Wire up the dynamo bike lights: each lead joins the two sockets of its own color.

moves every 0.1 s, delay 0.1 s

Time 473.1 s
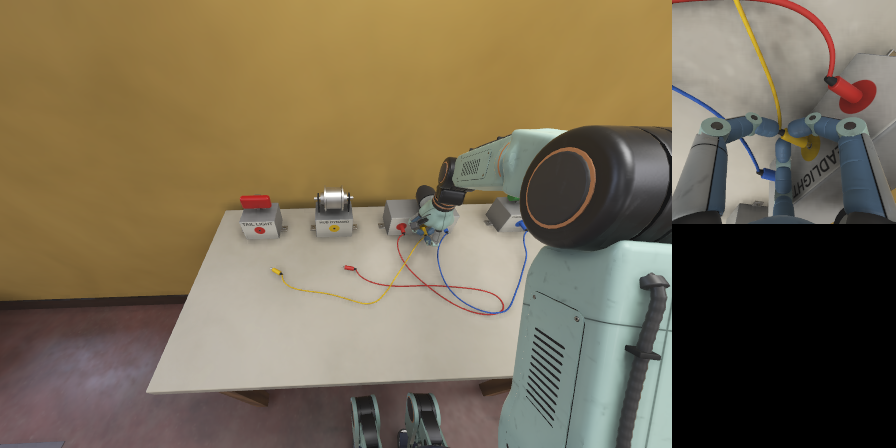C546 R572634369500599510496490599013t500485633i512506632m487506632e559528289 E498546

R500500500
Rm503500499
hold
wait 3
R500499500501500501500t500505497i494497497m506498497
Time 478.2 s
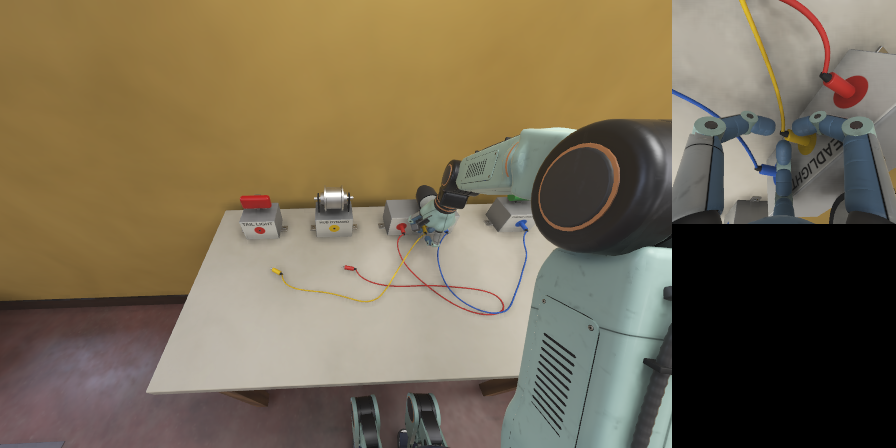C546 R572633369499598518496482598024t500480633i517510632m482510633e559525286 E498546

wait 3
R500500499
R500499498
R500498498
hold
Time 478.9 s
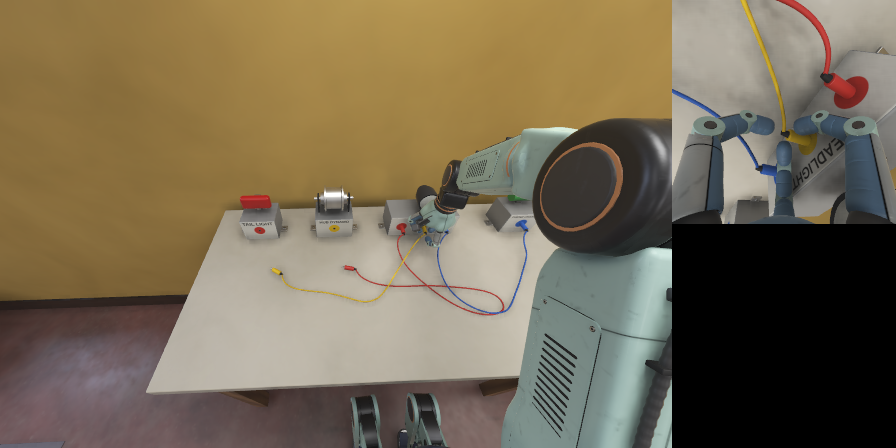C546 R572633369499598519496481598024t500480633i518510633m483510632e559525285 E498546

hold
R499491497t500497500i503502500m497502500
R495481493t500496500
R479476488
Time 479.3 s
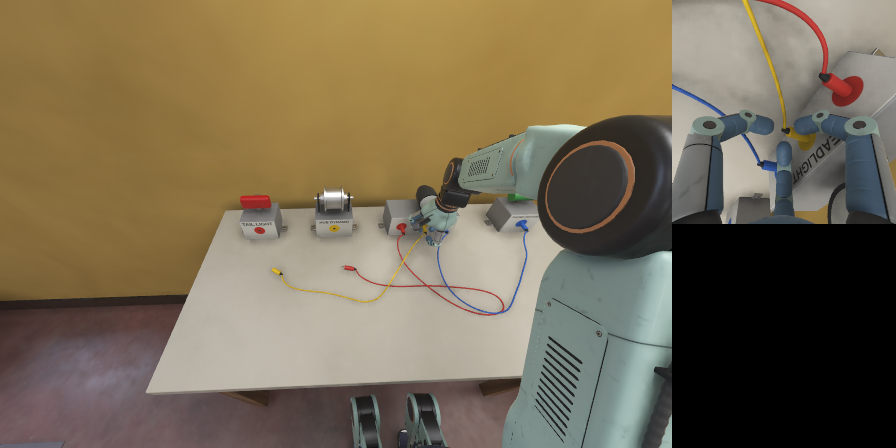C546 R571629367499598519496481598029t500477633i519511632m481511632e558523283 E498546

R460477485
R448485484
R441491485
R439496486499498501500
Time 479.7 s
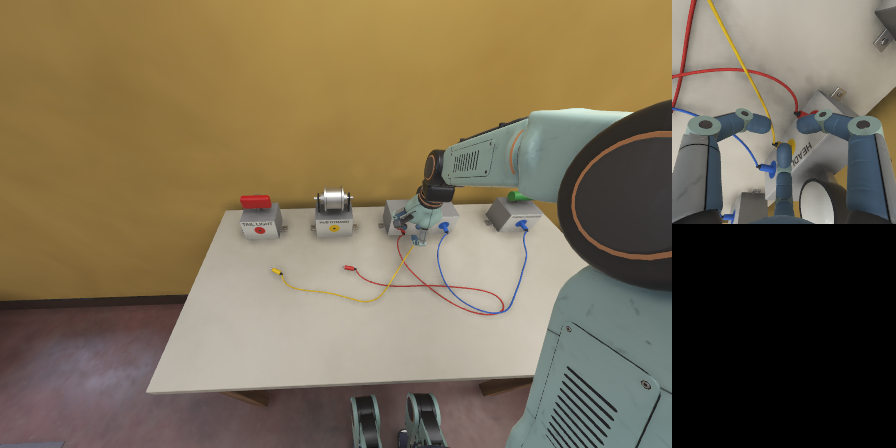C546 R550621361500598519496481598032t500476633i520512633m480512633e551517274 E498546

R440499486499496501500
R441499486499494501500
R440500486499492500500
R442500487498489500500
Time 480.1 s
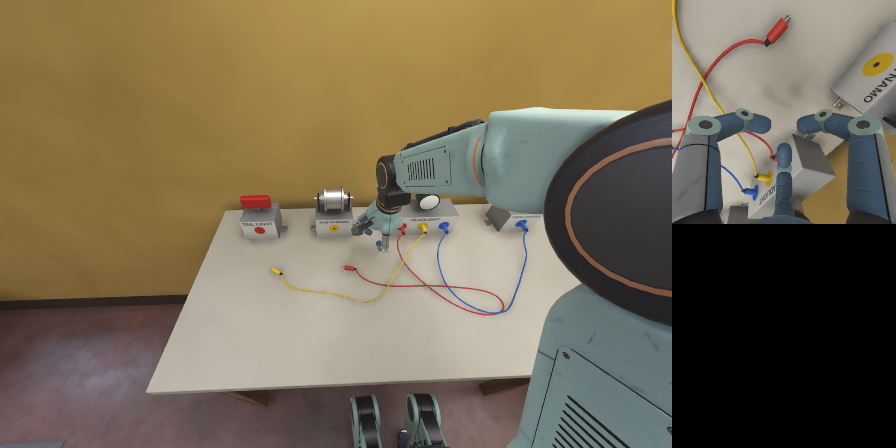C546 R524621355498598518488482598032t500476633i521512633m480512633e545516272 E498546

R442500487498486501500
R445500488498483501500
R446500488497481500500
R448502489497480499500
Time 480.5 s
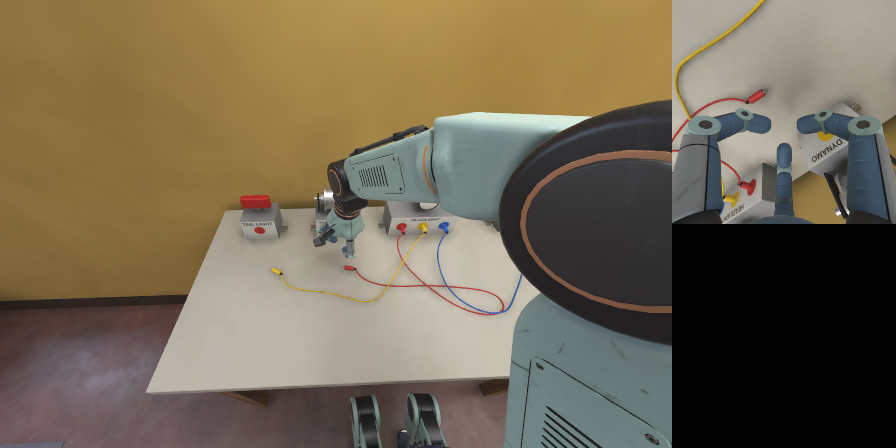C546 R499621349495599514464486592032t500476633i521512633m480512633e538518274 E498546

R450503489497478499500
R450506489497477499500
R451510489498477499500
R454514490498477499500
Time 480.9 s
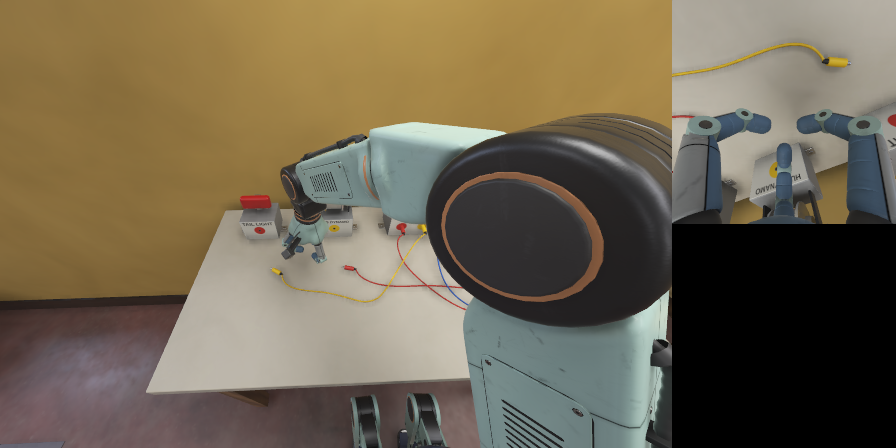C546 R478623344494600508436490576032t500476633i521512633m480512633e529523278 E498546

R457517490498477499500
R464520492498480499500
R471521494499483499500
R480517496499489500500
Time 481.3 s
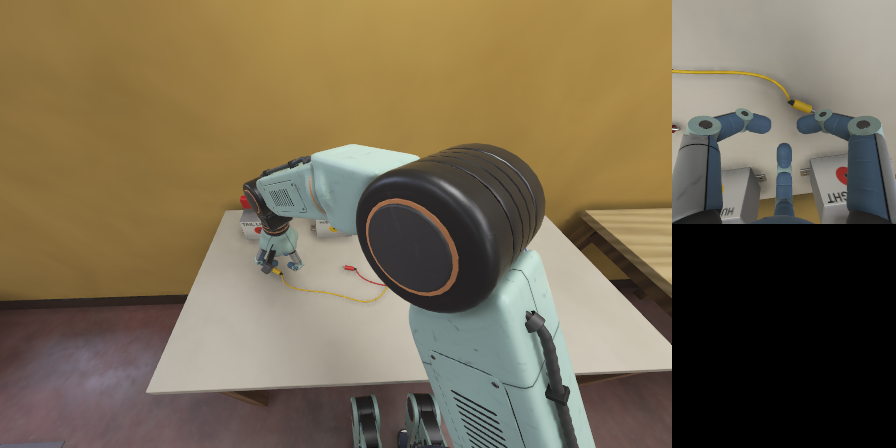C546 R462632341495600503415494553032t500476633i521512633m480512633e518531283 E498546

R487513497499494500500
R493508498
R497504499
hold
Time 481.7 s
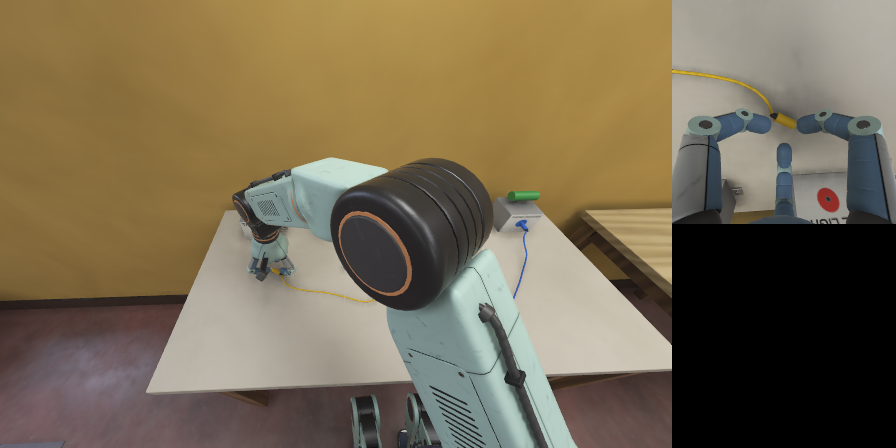C546 R458636340495600502413495548032t500476633i521512633m480512633e515533284 E498546

R500500500
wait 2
R501501500
R501503500
R502505500
R502505500
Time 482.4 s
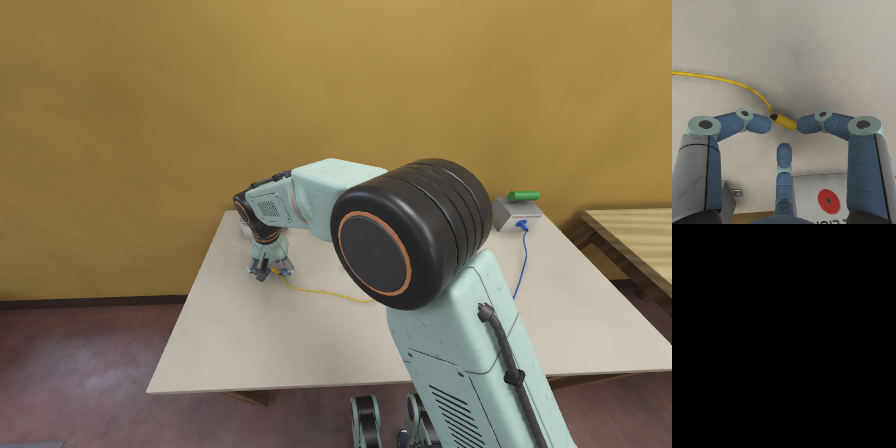C546 R458637340495600502413495549032t500476633i521512633m480512633e515534284 E498546

R502505500
R501505500
R501505500
R501505500
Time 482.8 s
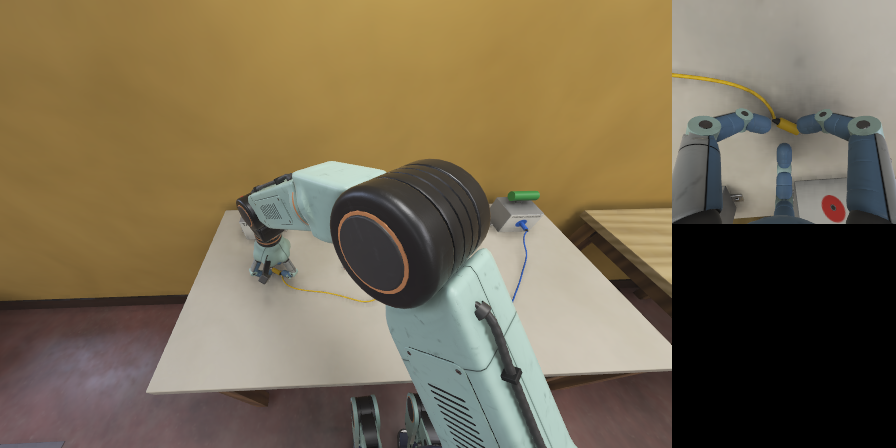C546 R459639340495600502413495549032t500476633i521512633m480512633e515534285 E498546

R501505500
R501505500
R501505499
R500505499501500499500
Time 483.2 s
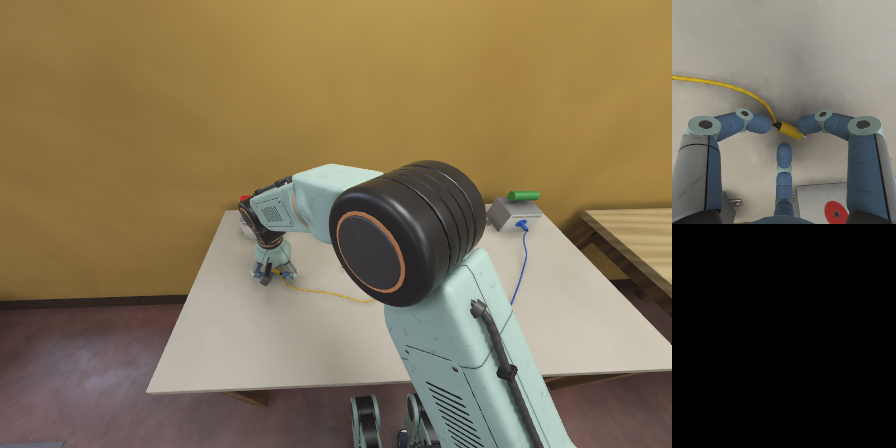C546 R459641340495600502413495549032t500476633i521512633m480512633e515535285 E498546

R500506500
R500506500500500500500
R500505500
R500500500
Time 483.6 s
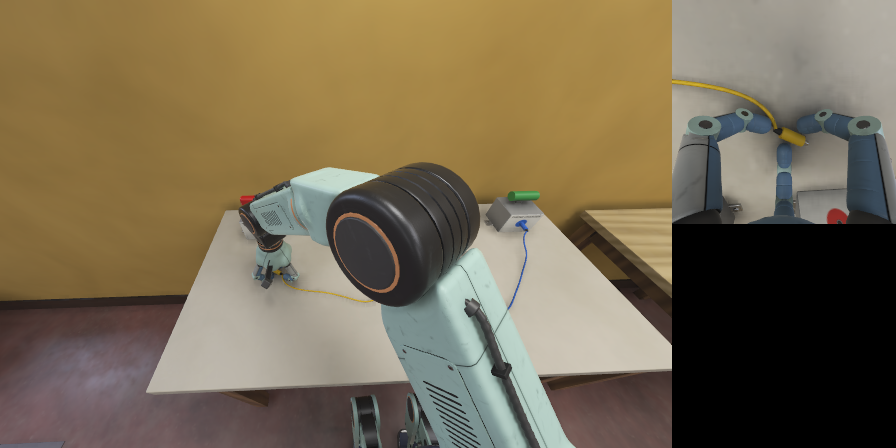C546 R459643339496600503413495549031t500476632i521512633m480512633e514536286 E498546

hold
hold
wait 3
R500500500t500506501i495497500m505497500
Ri491494500m509494500
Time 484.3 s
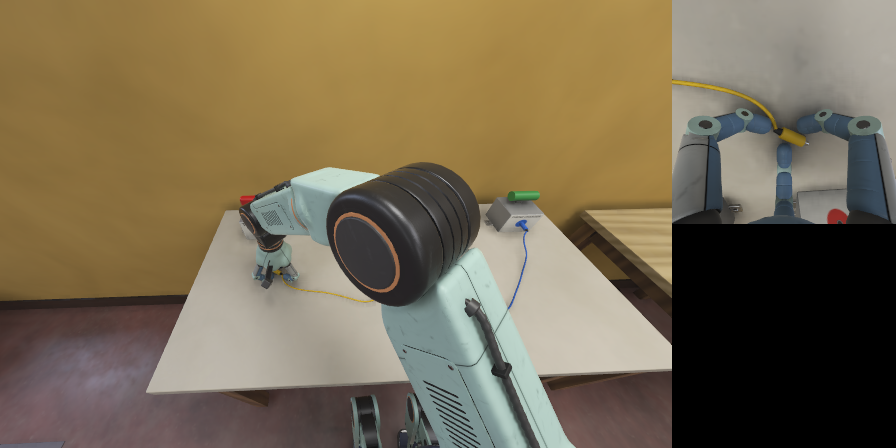C546 R459643339496600503413495549029t500477633i520512633m481512633e514535286 E498546

R500500500t500505500i494496500m504497500
Rt500504500i495497500m504497500
Rm503498500
Rt500504500
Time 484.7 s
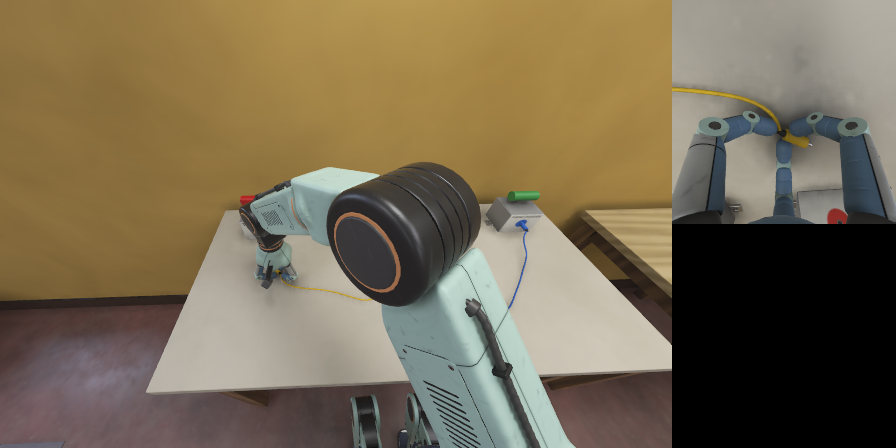C546 R459643339496600503413495549015t500483633i513507633m486507633e514535286 E498546

Rt500501499i498499499m502499499
Rt500502498i495497497m504498497
hold
Rm504498498
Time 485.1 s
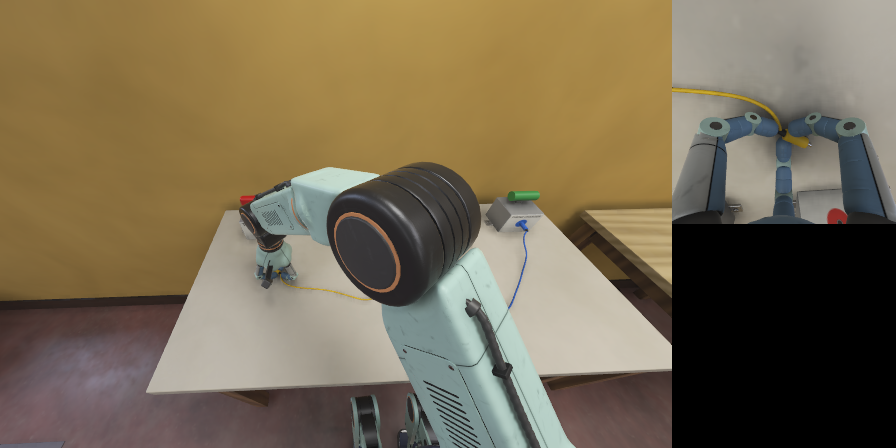C546 R459643339496600503413495549013t500484632i512506633m487507632e514535286 E498546

Ri496498498
hold
hold
R500494500
